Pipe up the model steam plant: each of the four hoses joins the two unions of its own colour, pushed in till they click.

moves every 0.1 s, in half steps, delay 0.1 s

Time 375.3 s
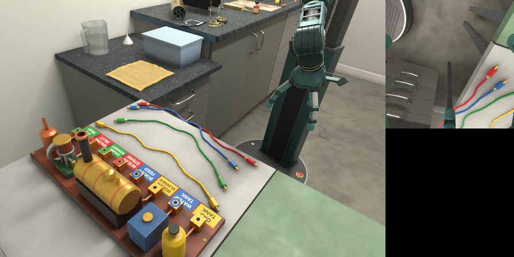C537 R589607418500600500424500435148t500416653i573542653m427542653e598530466

hold
R500494500
R500480500e500482500
R500464500e500468500
R502452501e498446499
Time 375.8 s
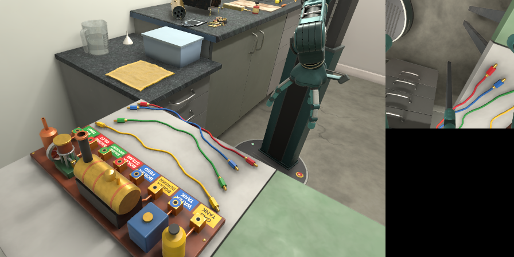C537 R588603418500600500424500435148t500416653i573542653m427542653e598526466

R502446501e500434497
R500448500e500442497
R499462502e500460500
R500470500e500476503
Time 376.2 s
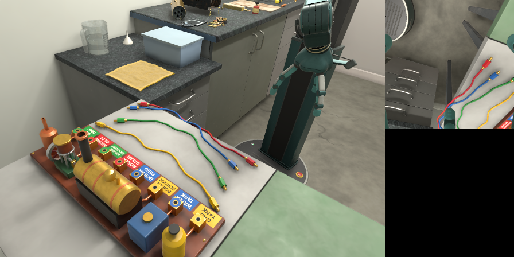C537 R589593418500600500424500435148t500416653i573542653m427542653e598514465

R500480500e502492504
Re499502502
hold
hold
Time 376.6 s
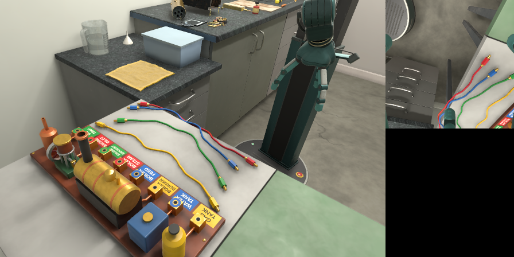C537 R589590418500600500424500435148t500416653i573542653m427542653e598513466

hold
hold
R497500498500502500500
R488498493496510499500
R474496484491522498500
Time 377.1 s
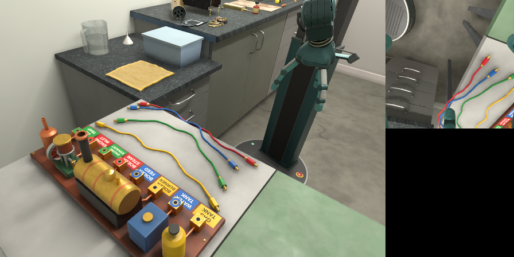C537 R588590418500600499423499436148t500416653i573542653m427542653e597514466

R459492478488534498500e474526520
R449490477485540496500e470544525
R445484479484542495500e468544528
R450480483484540495500
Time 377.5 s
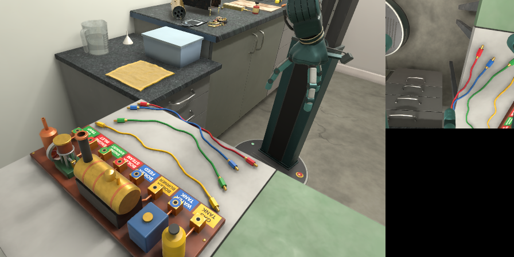C537 R579588413501599490410496457148t500416653i573542653m427542653e591521471

R462484490488530496500
R477490497492518497500
hold
hold
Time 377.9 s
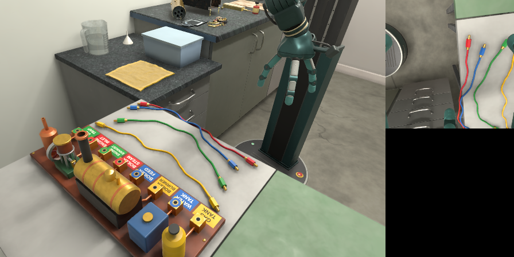C537 R572585411501598483403497476148t500416653i573542653m427542653e588526474

R501500498500500500500
hold
Rt500502500i498499500m502499500
R499508502500506497500t500508500i493496500m507496500
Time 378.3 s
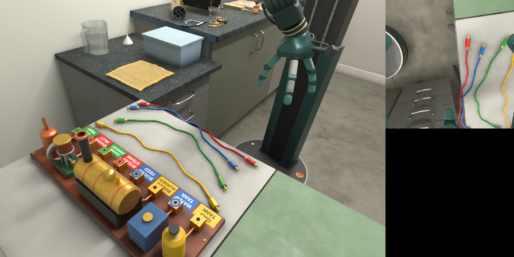C537 R572585411501598482403497476148t500416653i572542653m428542653e588526474

R499518504502514494500t500512500i490494500m510494500
R500526513503520490500t500511500i490495500m509495500
R499528520506524487500t500508500i491495500m509495500
R498528529508524483500t500505500i491495500m509495500
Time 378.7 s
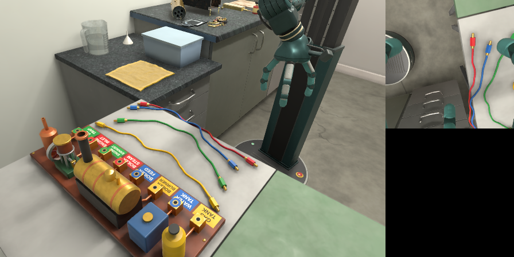C537 R573590413506599485401504489123t500430653i560535653m439535653e586530477

R495522532509524482500t500505500i491495500m509495500
R493520535509522482500t500506500i491495500m509495500
R491518537511522480500t500507500i490495500m509495500
R493514535509520482500t500508500i490494500m510494500
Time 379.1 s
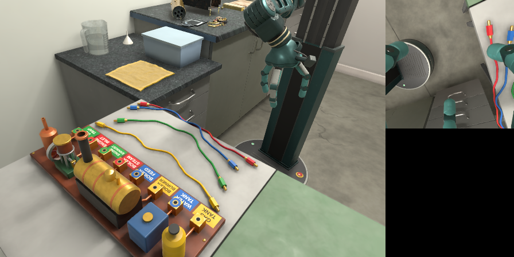C537 R571595421517598490402518507101t500438653i549528653m451529653e583534481

R494510531508516483500t500508500i490494500m510494500
R496506525507512488500t500508500i490494500m510494500
R497500520503508492500t500508500i490494500m510494500
R500502513502504497500t500508500i489494500m511494500
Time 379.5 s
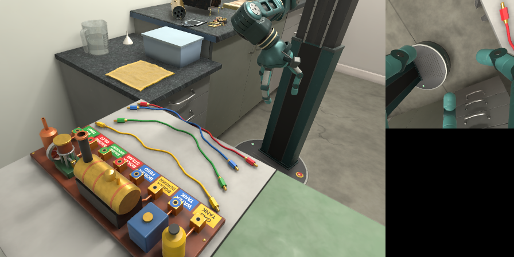C537 R571596426525597492405526517075t500448653i537521653m463522653e581538485

Rt500510500i489494500m511494500
Rt500512500i489493500m511494500
Rt500513500i489494500m511493500
Rt500513499i494497499m505497499
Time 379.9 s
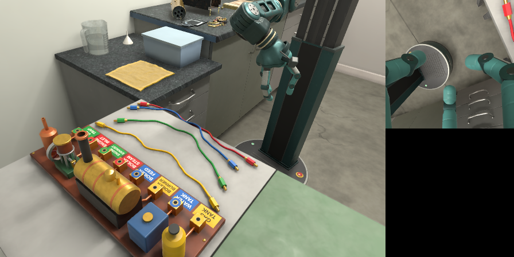C537 R571596427525596493405526518046t500462653i524514653m476514653e581538485

Rt500513499i495497499m505497499
Rt500508499 B503500500
Rt500508497i485492494m515491494 B510500501
R498500499t500502500i499500500m501499500 B520500502
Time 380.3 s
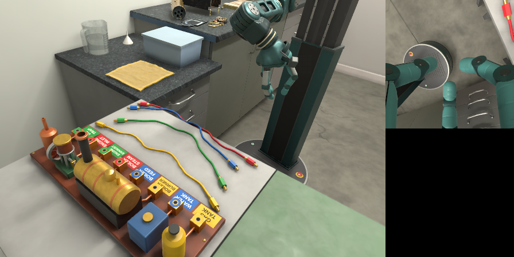C537 R570596426525597493405526518026t500475651i517510651m483510651e579538484

Rt500502501 B529500504
B537500505
R494504495t500503499i496498498m504497498 B545500506
Rt500513494i482490490m518490490 B552500506
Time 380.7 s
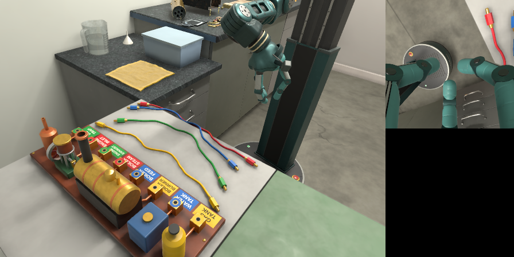C537 R560596415525596493405526517025t500477652i517510651m483510652e569538474

Rt500501500i500500501m500500501 B557500507
Ri508504504m492504504 B562501508
B566501509
B570501508
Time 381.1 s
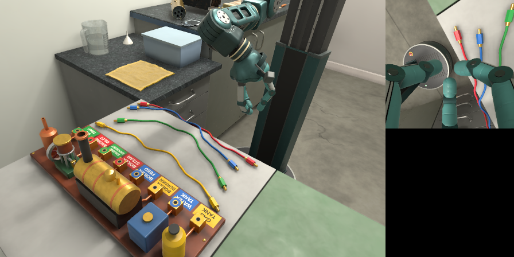C537 R544596396525596493405526514024t500479652i517510652m483510652e551538455

Rt500499501 B571500506
B572500507
B571501509
B569501510
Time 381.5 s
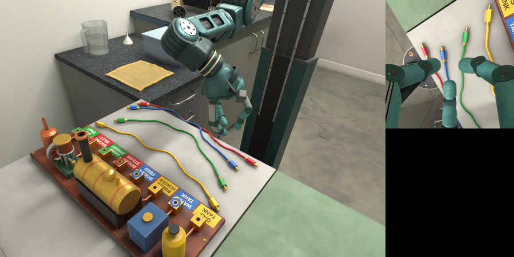C537 R524596374526596494404526512028t500478653i519511653m481511653e531538433

B567501507
B563500505
B557500506
B551500506
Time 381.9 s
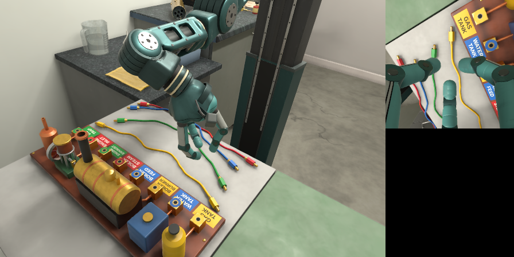C537 R508596353526596495404526510028t500478653i519511653m481511653e513538413

B544500506
B537500505
B529500504
B521500503
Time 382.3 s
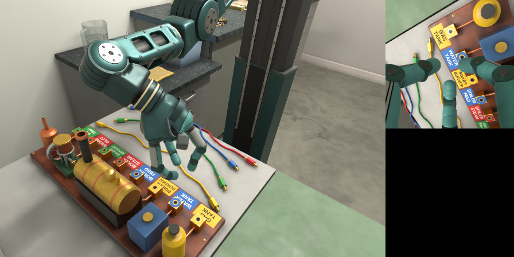C537 R498596341526596495404526509028t500478653i519511653m481511653e503538400

B511500501
hold
hold
hold
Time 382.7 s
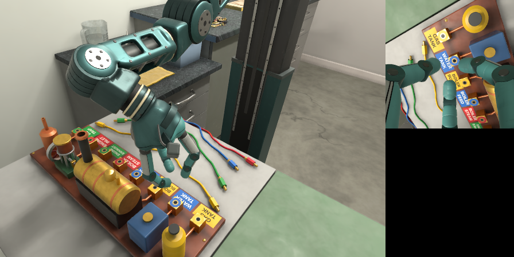C537 R497596339526596495404526509028t500478653i519511653m481511653e501538398

hold
hold
hold
R504512504499506496500
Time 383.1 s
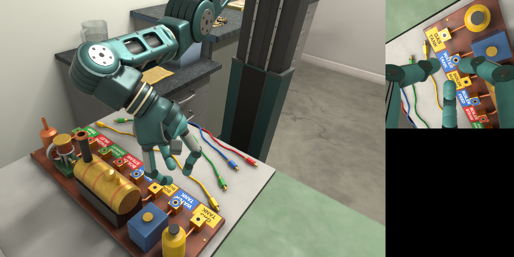C537 R497596339526596495404526509028t500478653i519511653m481511653e501538398

R513524510496514493500
R520538517494524489500
R524544521491528486500
R526548525491530483500
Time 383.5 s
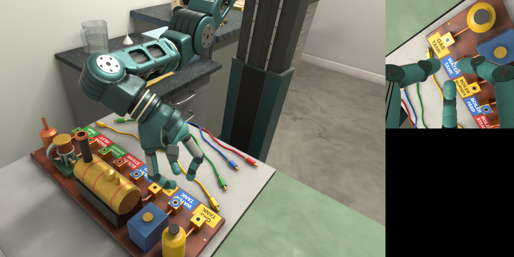C537 R501603342532594487408534522028t500478653i519511653m481511653e504552407

R529546525491532483500
R530546526490532485500
R532544528490530485500
R532542531491530486500
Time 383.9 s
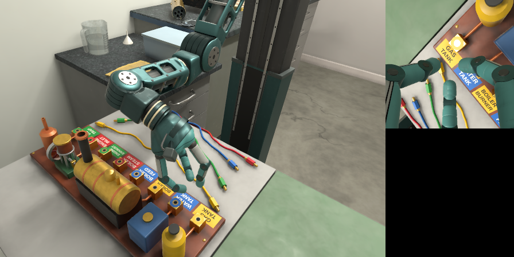C537 R507613346538588473420546539028t500478653i519511653m481511653e512567421

R532542531491532486500
R532542531491532486500
R532540531491532486500
R532540531491532486500
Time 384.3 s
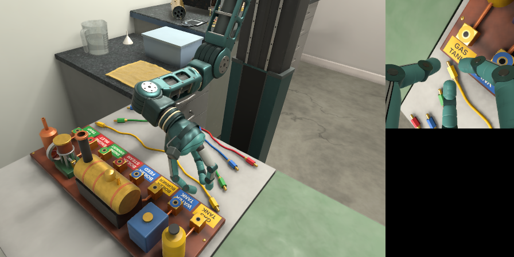C537 R514621353539582458436556552028t500478653i519511653m481511653e522578437

R533542529490532487500
R529546525490532487500
R524548521493532487500
R514544514494528489500
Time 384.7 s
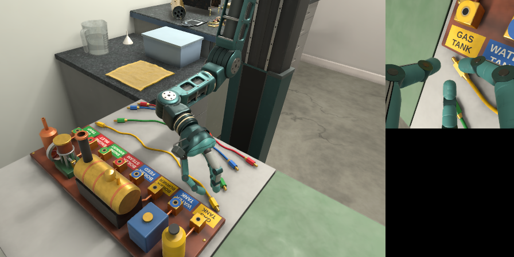C537 R520630358535576445456565562028t500478653i519511653m481511653e533583450

R509536508494524492500
R503526503496518493500
R501516501499512496500
R500508500
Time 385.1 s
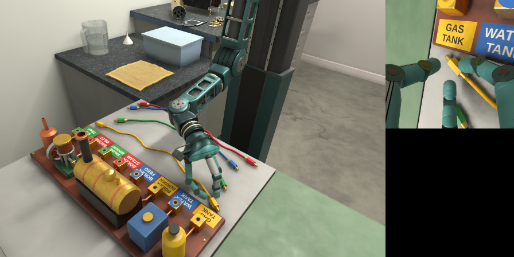C537 R521636358530572438468569565028t500478653i519511653m481511653e537584454

R500504500500502500500
hold
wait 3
R503498500
hold
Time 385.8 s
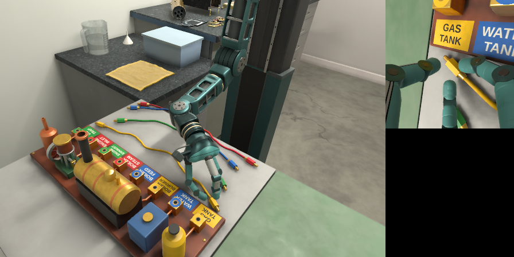C537 R521637358530572438469569565028t500478653i519511653m481511653e537584454

hold
hold
R503502494499504499500
R507506490499506499500
R508514491500508500500
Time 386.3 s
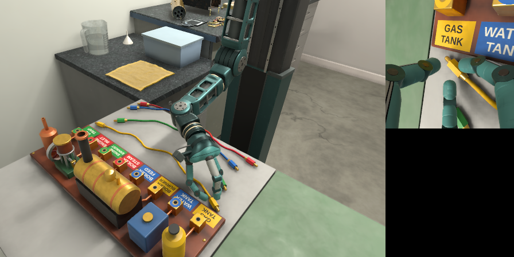C537 R522637357529572437471570565028t500478653i519511653m481511653e537584454

R507518493501510501500
R506518497500508500500
R501516499500506500500
R499512499
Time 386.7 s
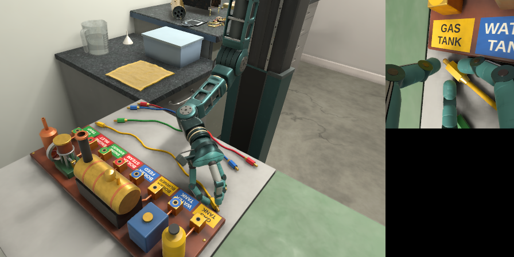C537 R523641357525572435474569567027t500478653i519511653m481511653e538584455

R499506499500502500500
R499504499
hold
Ri502501500
hold
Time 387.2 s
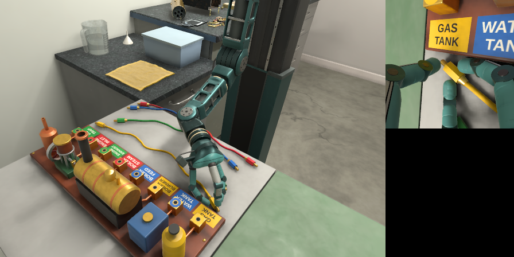C537 R523641356525572435475570567026t500478653i518510652m482511652e538584455

Rt500503500i499499500m502499500
R500504500t500509500i493496501m507496501
R500506500t500505499i498499499m503498499
Rt500511494i486492492m514492492
R501506499t500519488i474485481m526485481
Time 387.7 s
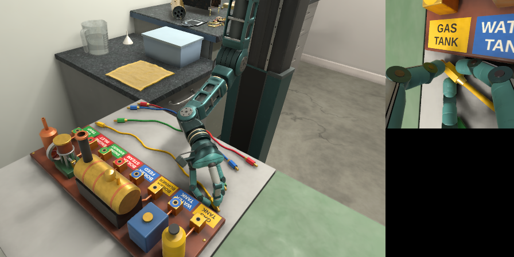C537 R523641356524572435475570567016t500486651i515509651m485508652e538584455

Rt500524483i466481472m534481471
Rt500516489
Rt500510494m533481472
Rt500504499
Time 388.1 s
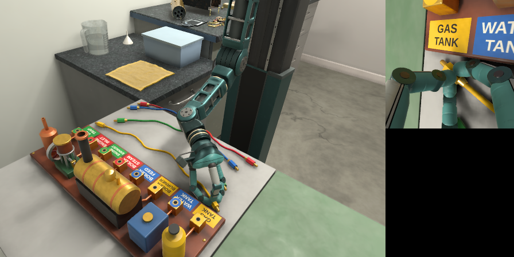C537 R523641356524572435475570567002t500501642i512507650m488507650e538584455

Rt500503500i470483475m531483474
Rt500501500i471484476m530483475
Ri470484476m531484475
R500504500i470485475m531484474
R500500500i470485475m531484474
R500494500i470485475m531484474
R500484500i469485474m532484473
R500476500i468485473m533484472
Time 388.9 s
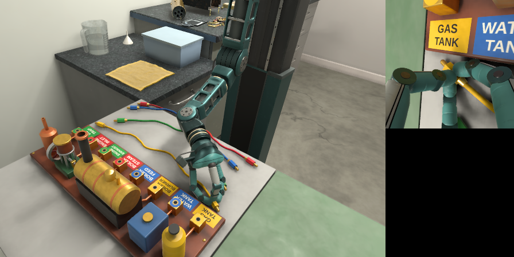C537 R523640356524572435475569568002t500500642i512507650m488507650e539584455

R501474501t500502500i467484472m534483471
R501478501i467484472m534484471
R500488500i467485471m534484470
Rt500501500i467485471m534484470
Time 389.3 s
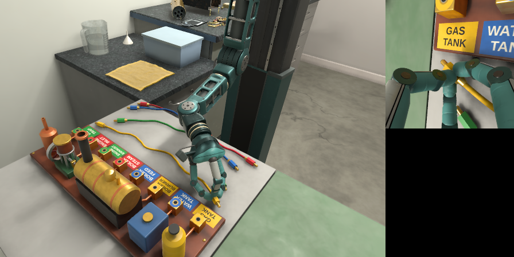C537 R523636357524572435475569568002t500500642i512507650m488507650e540584457

Ri466485471m534484470
Ri466485471m535484470
Rt500501501i466485471m535484470
Rt500500501i466485470m535484469
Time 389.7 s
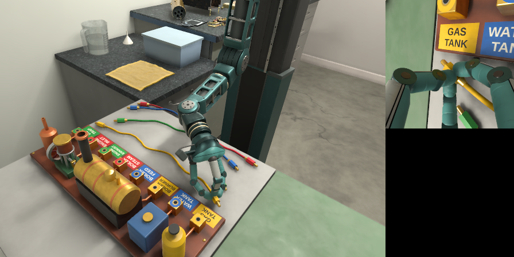C537 R523635356525572435475569568002t500500642i512507650m488507650e540584457

R500496500501498504500i466485470m535484469
R501492499507494510500i465485470m535484469
R501486496512490517500t500499502i465485470m535484469
R496480493515486522500i465485469m536484468
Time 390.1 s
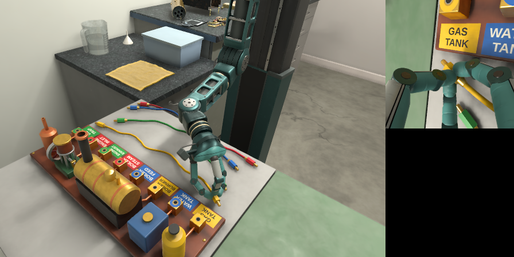C537 R523634356522576439468564569002t500500643i512507650m488507650e540584456

R493476490519482527500i465485469m536484468
R491474486520482528500i465485469m536484468
R491476480522482526500i465485469m536484468
R493480479520482525500t500499502i465485469m536484468
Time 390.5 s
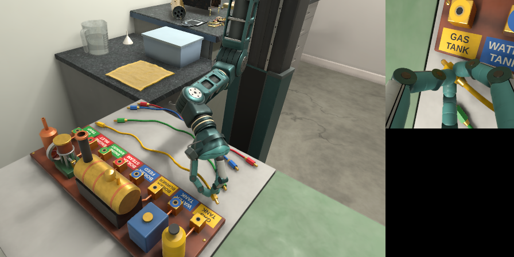C537 R521629354513588453447546572002t500500643i512507650m488507650e537583451

R492482476520482525500i464485468m536484467
R492486476522482526500t500498502i464485468m537484467
R491490475522482526500i464486468m537484467
R492492476520482528500i464486468m537484466
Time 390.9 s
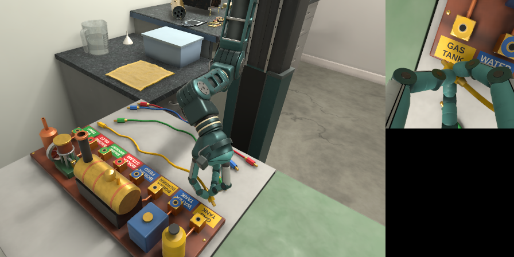C537 R519627349500595468431523569002t500499644i512507650m488507650e533581440

R494490475520482528500t500498502i464486468m537484466
R495490476522484526500i464486468m537484466
R495490476522484526500t500498502i464486468m537484466
R495490476520484528500i464486467m537484466
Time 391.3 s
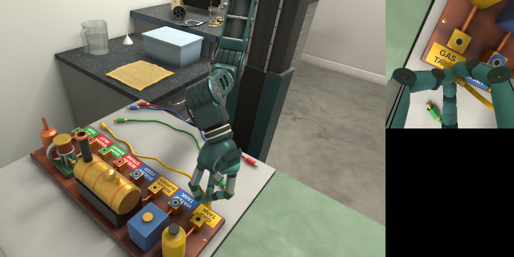C537 R517625344484597482421498561003t500499644i512507650m488507650e532577428

R495490476520484528500t500498502i464486467m537484466
R495492479522484526500i463486467m537484465
R497494480522484526500i463486467m537484465
R498496482522482526500t500498502i463486467m537484465
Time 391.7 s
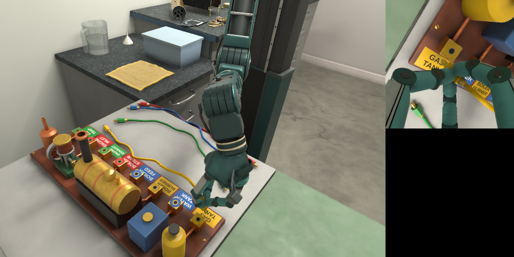C537 R515623340466594494417473549003t500498645i512507650m488507650e534571417

R498496482519482527500i463486467m537484465
R498496484519484527500i463486467m537485466
R498498487520484528500i463486467m537485465
R500502489522484526500i463486467m538484465
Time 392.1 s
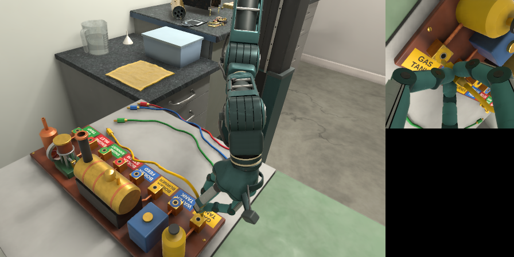C537 R514622337448585503420450533003t500498645i512507650m488507650e537565407

R501506493520484525500i463486466m537485465
R501508496517486522500i463486467m537485466
R501508499513488518500i463486467m537485466
R501506499509492511500t500498501i463486466m538485465
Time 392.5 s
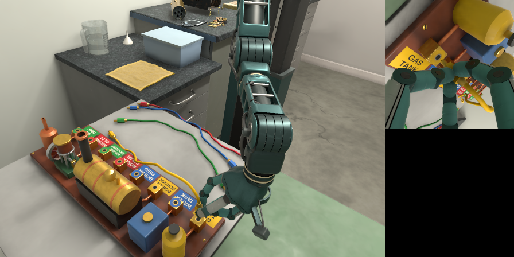C537 R514624336434575507427434518003t500498645i512507650m488507650e541559400

R500504500504496507500i463486466m538485465
Ri463486467m537485466
Ri464487468m536486468
Rt500499501i464487469m536486468
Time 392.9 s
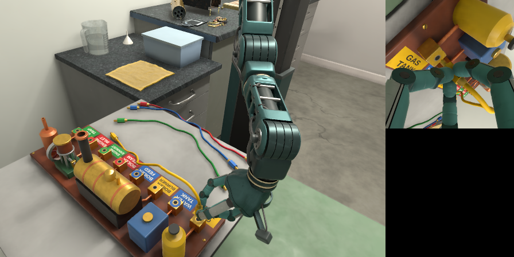C537 R514624336431572507429431515004t500496646i512507650m488507650e542557399

Ri464487468m536486467
Ri464487468m537486467
Ri464487468m536486468
R499502501i464487469m536486469
Ri464487469m536486468
Ri464487469m536486468
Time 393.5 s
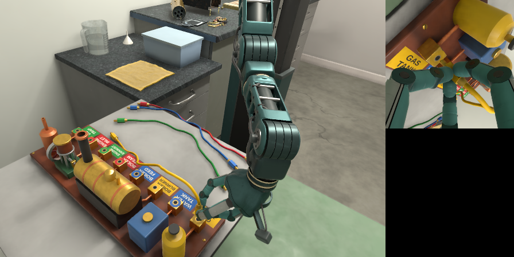C537 R514624336431572507429431515004t500496646i512507650m488507650e542558399

Ri464487468m536486468
Ri464487468m536486468
Ri464487469m536486468
Ri464487469m536486468
R501504501500500503500i464487469m536486468
R501510504503500506500i464487468m536486468
R500510503503500506500i464487468m536486468
R500508500501500504500i464487469m536486468
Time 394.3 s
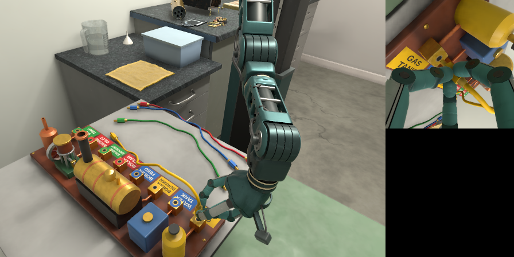C537 R514626337430571508431429514004t500496646i512507649m488507650e543557398

R501510501i464487469m536486468
R500512500i464487469m536486468
R499514501i464487468m536486468
R499514501i464487468m536486468
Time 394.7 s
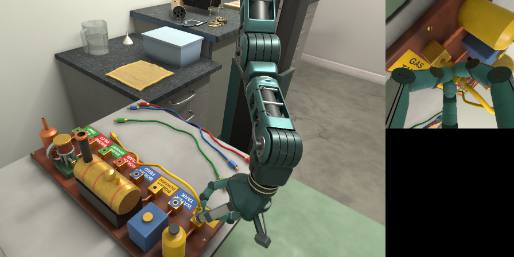C537 R514628336429570508432428514004t500496646i512507649m488507650e543555397

R500514503i463487468m536486468
R499514501i464488469m536486468
R499510501i464488470m536486469
Ri464488469m536486469
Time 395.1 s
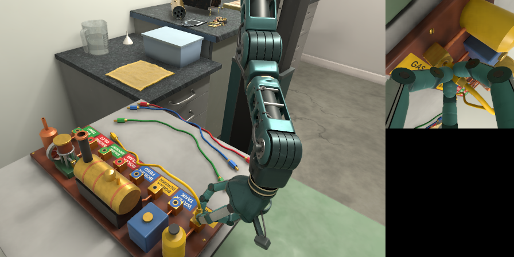C537 R514629336428569508432428514004t500496646i512507649m488507650e543554396

Ri463487469m536486469
Ri464487469m536486469
Ri472487478m529489478
R499504501i489496494m511496494
R497500503i501500500m499500500
R497498503t500498500
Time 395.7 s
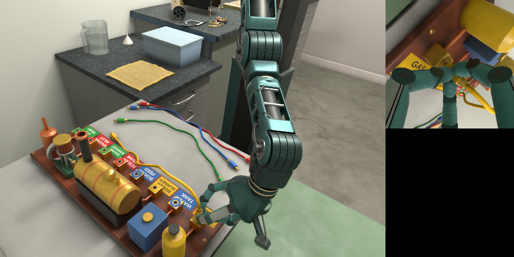C537 R514629336429570508432428514006t500496646i513508650m487508650e543555397

Rt500497500i501500500m499501500
R499496501500500494500t500497500i501501499m499501499
R497492500500500489500t500497500i502501499m498501499
R494486500500498480500m498501500
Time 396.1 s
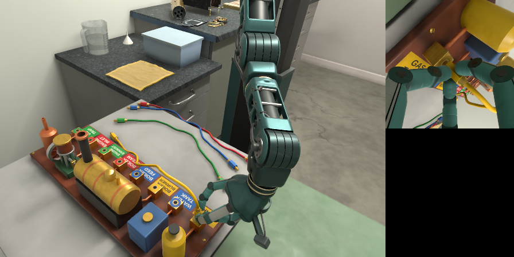C537 R514628337432572508429431514011t500492646i515509650m485509650e542556398

R494484500499498472500
R492484500499500469500
R490484499499500472500i499499500
R492488500500500477500
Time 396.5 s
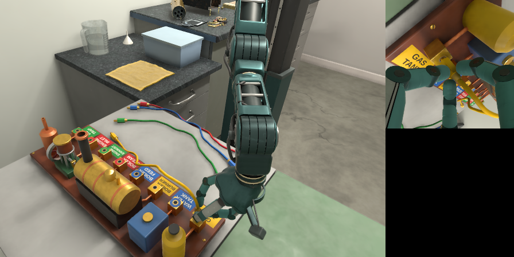C537 R513625337448585507416447514014t500491646i516509649m484509650e536558400

R494492500500500483500t500494503i500500502m499501501
R497496500500500489500t500491504i502501502
R499498499t500491504i503502502m498501502
Rt500493503m498501501
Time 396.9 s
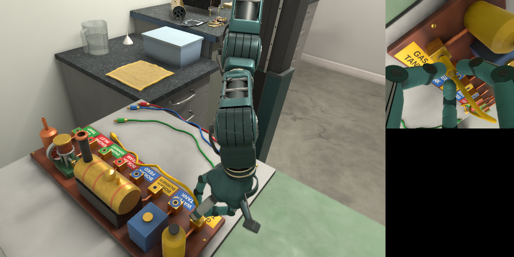C537 R512624336456589507412455514021t500483650i517510651m483510651e533557400

Rt500495502i502501501m498501501
Rt500499502i499500501m501499501
R500498503t500503501i497498501m503498501
Ri496498500m504498500
